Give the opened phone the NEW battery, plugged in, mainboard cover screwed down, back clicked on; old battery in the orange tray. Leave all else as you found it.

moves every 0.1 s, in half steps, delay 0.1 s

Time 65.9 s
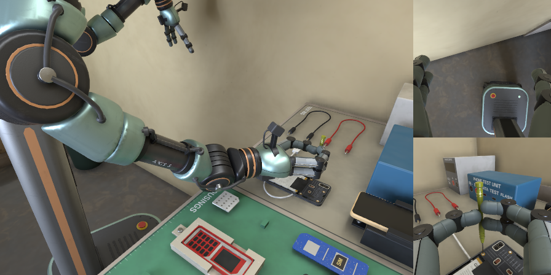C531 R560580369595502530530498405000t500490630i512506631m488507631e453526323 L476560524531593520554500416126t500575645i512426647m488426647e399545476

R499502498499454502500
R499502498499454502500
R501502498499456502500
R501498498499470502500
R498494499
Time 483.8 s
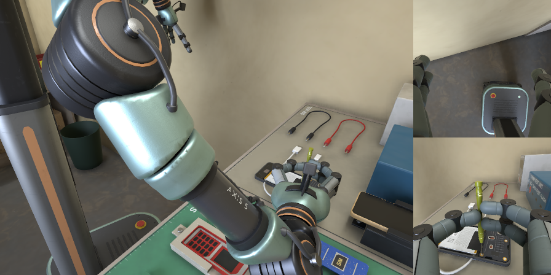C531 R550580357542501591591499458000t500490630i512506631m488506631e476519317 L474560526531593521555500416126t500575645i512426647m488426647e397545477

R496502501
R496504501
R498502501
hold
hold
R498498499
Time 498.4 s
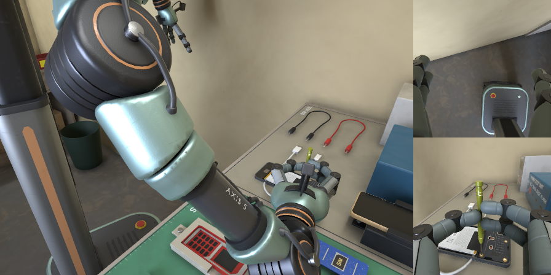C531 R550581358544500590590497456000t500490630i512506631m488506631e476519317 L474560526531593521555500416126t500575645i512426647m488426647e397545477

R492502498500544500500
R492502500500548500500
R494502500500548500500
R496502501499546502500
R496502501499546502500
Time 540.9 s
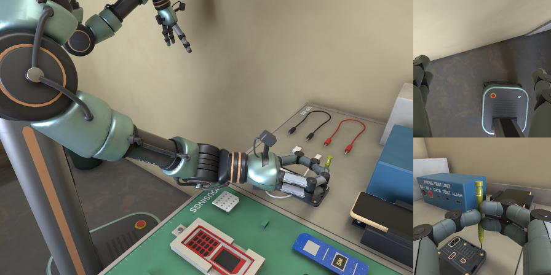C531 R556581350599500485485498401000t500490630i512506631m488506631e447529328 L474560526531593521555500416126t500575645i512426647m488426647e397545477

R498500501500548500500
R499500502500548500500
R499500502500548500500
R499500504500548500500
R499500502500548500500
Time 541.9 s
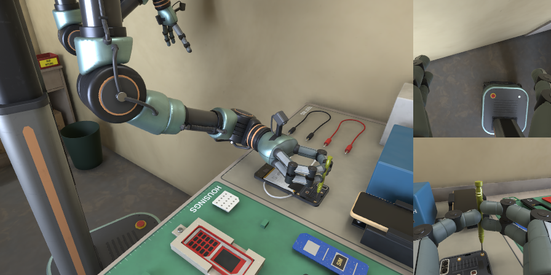C531 R555581350559501420420497441000t500490630i512506631m488506631e460544361 L474560526531593521555500416126t500575645i512426647m488426647e397545477

R499486498501496498500
R497488495501464498500
R500492494500426500500
R498494493499398498500
R498494493499388498500
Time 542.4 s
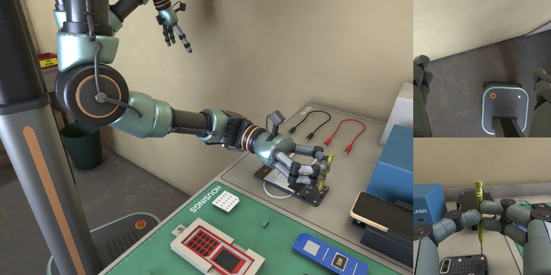C531 R556579350577501436436498423000t500490630i512506631m488506631e451540350 L474560526531593520555500416126t500575645i512426647m488426647e397545477

R497500495500392500500
R501502498499404502500
R502502499499414502500
R502500501500420500500
R502498501500422500500
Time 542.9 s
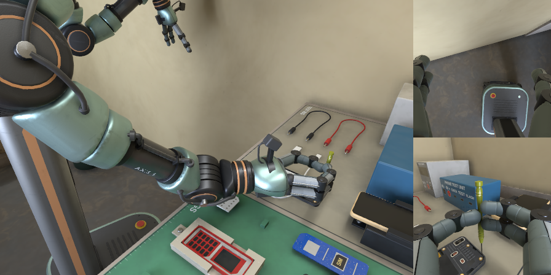C531 R557578351598500519519497402000t500490630i512506631m488506631e453518316 L474560525531593521555500416126t500575645i512426647m488426647e397545477

R500498500500428500500
R500500500502444501500
R498502501501464502500
R497500503499484502500
hold
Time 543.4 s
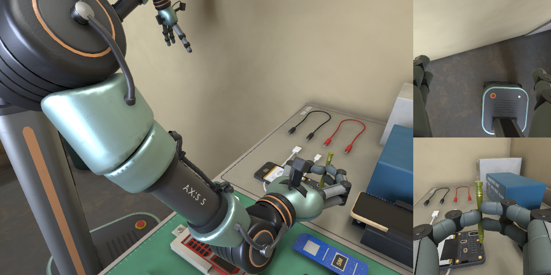C531 R557579351574500568568498426000t500490630i512506631m488506631e467514311 L474560525531593521555500416126t500575645i512426647m488426647e397545477

hold
hold
hold
R498500501
R498502501
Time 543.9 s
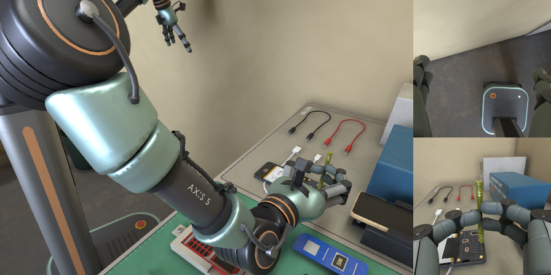C531 R556579352572501569569498428000t500490630i512506631m488506631e467514311 L474560526531593521555500416126t500575645i512426647m488426647e397545477

R498504501
R498504499
R498504499
R498504501
hold
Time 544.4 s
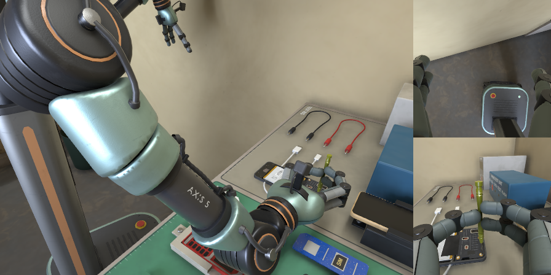C531 R556580352572501569569498428000t500490630i512506631m488506631e467515313 L474560526531593521555500416126t500575645i512426647m488426647e397545477

hold
hold
R498498499
R498494499
R498494501
hold
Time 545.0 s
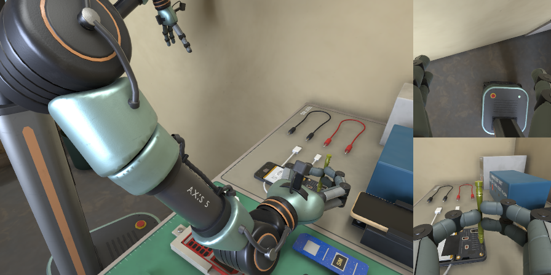C531 R556580352572501569569498428000t500490630i512506631m488506631e467515312 L474560526531593521555500416126t500575645i512426647m488426647e397545477

R498500501
R498504501
hold
hold
hold
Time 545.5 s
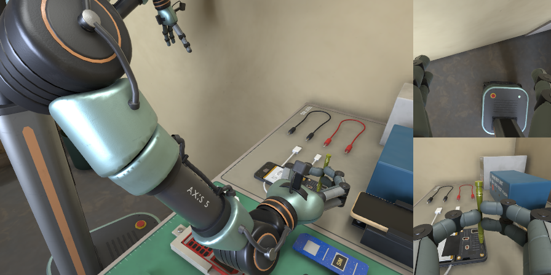C531 R556581352572501569569498428000t500490630i512506631m488506631e467516313 L474560526531593521555500416126t500575645i512426647m488426647e397545477

R496500499500518500500
R494502498500536500500
R492502500500544500500
R494502500500546500500
R496502501500546500500
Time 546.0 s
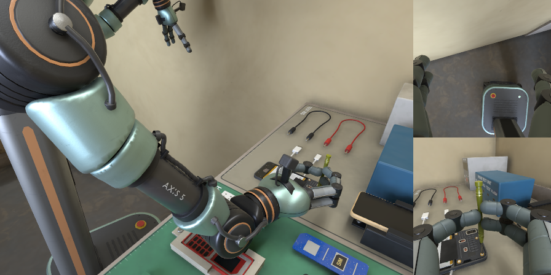C531 R556581352586500550550498414000t500490630i512506631m488506631e462516313 L474560526531593521555500416126t500575645i512426647m488426647e397545477

R496502501500546500500
R498502501499546502500
R498502501499546502500
R498502501500548500500
R496502501500546500500
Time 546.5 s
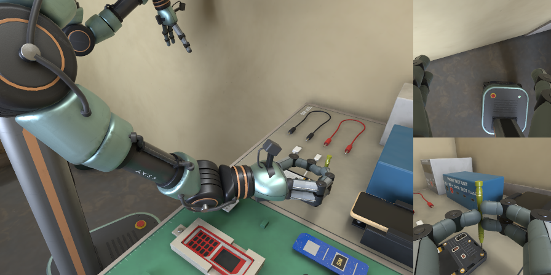C531 R556581351599500512512498401000t500490630i512506631m488506631e451521318 L474560526531593521555500416126t500575645i512426647m488426647e397545477

R498502501499546502500
R498502501499546502500
R497502503500548500500
R497502503500548500500
R498502501500546500500
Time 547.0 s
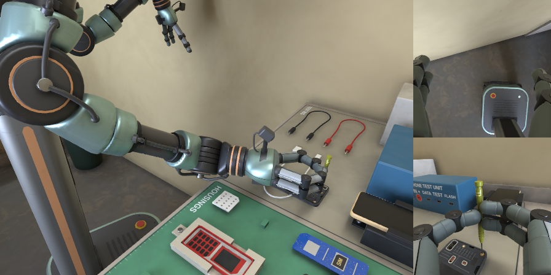C531 R556581351596500471471498404000t500490630i512506631m488506631e446531333 L474560526531593521555500416126t500575645i512426647m488426647e397545477

R499502502502546501500
R499502502502546501500
R499500502499544502500
R500498500499530502500
R499494498
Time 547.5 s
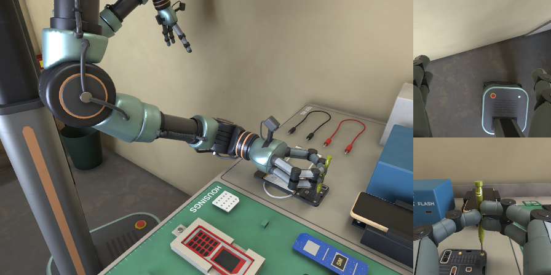C531 R555581350578500438438497422000t500490630i512506631m488506631e450540350 L474560526531593521555500416126t500575645i512426647m488426647e397545477

R499490498
R499486498501494498500
R499488496501462498500
R498492493501428498500
R498496493501410498500
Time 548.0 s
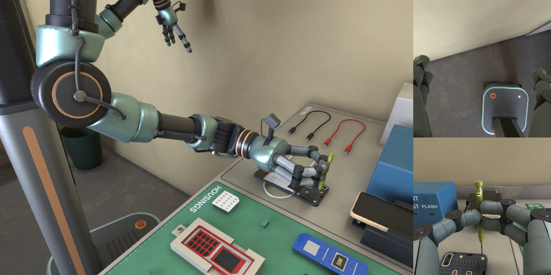C531 R556579350586500449450498414000t500490630i512506631m488506631e449539347 L474560526531593520555500416126t500575645i512426647m488426647e397545477

R499498496500406500500
R501500498500410500500
R501500498500416500500
R502498499500420500500
R502498501500422500500
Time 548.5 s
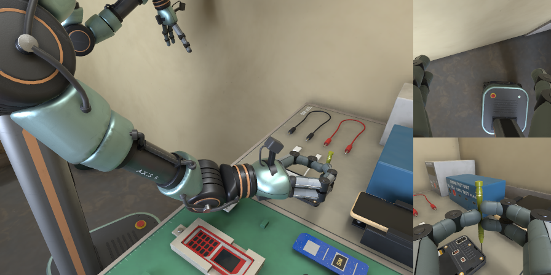C531 R556578351597500526526498404000t500490630i512506631m488506631e452519316 L474560526531593521555500416126t500575645i512426647m488426647e397545477

R502498501500424500500
R502498501500422500500
R499500502500432500500
R497502503499448502500
R495502503499468502500
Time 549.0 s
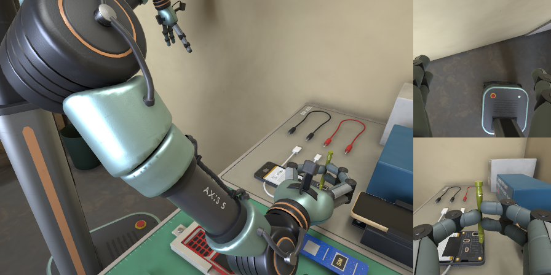C531 R557579352562500579579497438000t500490630i512506631m488506631e471515313 L474560525531593521555500416126t500575645i512426647m488426647e397545477

R498500501499484502500
hold
hold
R496498501
R496500501
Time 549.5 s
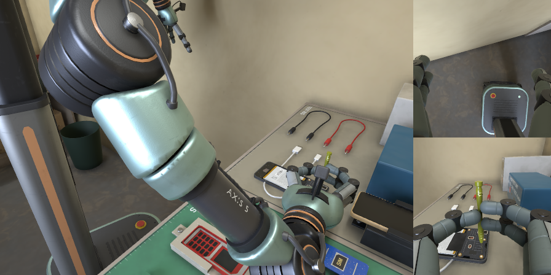C531 R556579352553501585585498447000t500490630i512506631m488506631e476517316 L474560526531593521555500416126t500575645i512426647m488426647e397545477

R498502501
R498502501
R498502501
R498504501
R498504501
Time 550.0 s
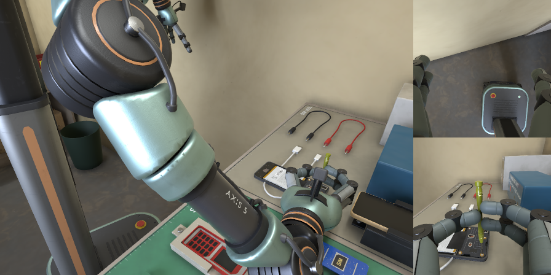C531 R556580352553501585585498447000t500490630i512506631m488506631e476518317 L474560526531593521555500416126t500575645i512426647m488426647e397545477

hold
hold
R496502499500518500500
R494502498500536500500
R492502500500546500500
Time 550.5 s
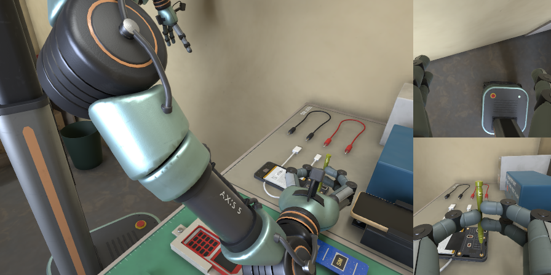C531 R556581352560500580580498441000t500490630i512506631m488506631e475519317 L474560526531593521555500416126t500575645i512426647m488426647e397545477

R494502500500548500500
R496502501500548500500
R496502501500546500500
R496502501499546502500
R496502501499546502500
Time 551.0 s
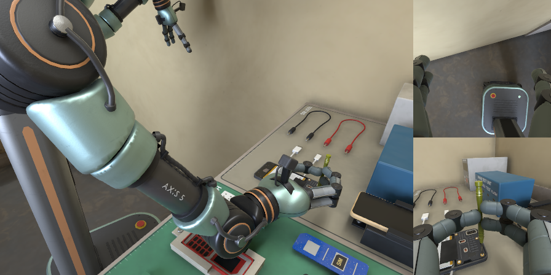C531 R556581352587500550550498413000t500490630i512506631m488506631e461516313 L474560526531593521555500416126t500575645i512426647m488426647e397545477

R496502501499546502500
R496502501500546500500
R496502501500546500500
R498502501499546502500
R498502501499546502500
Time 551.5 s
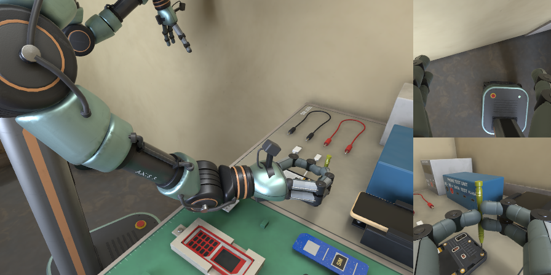C531 R556581351599500512512498401000t500490630i512506631m488506631e451521319 L474560526531593521555500416126t500575645i512426647m488426647e397545477

R498502501500546500500
R495502503500548500500
R497502503499546502500
R497502503499546502500
R498502501500546500500
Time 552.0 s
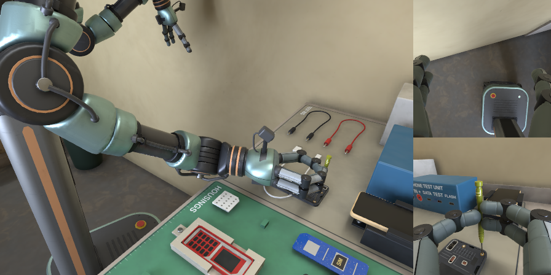C531 R556581351596500472472498404000t500490630i512506631m488506631e446531333 L474560526531593521555500416126t500575645i512426647m488426647e397545477

R498502501500548500500
R499502502501546502500
R499502502501546502500
R499500502500548500500
R498500501500548500500
